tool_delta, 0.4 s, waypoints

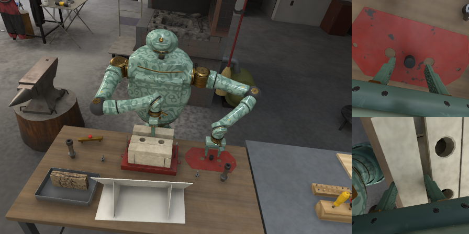R -28 939 1014, 0 100 0, -6 0 -100, 56. L 329 1055 971, 1 100 0, -100 1 4, 63. Base. Camera 1108, 7 63 77, 99 -10 0

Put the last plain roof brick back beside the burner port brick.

R501500507500500500490 L501499519499500500488 B500500500
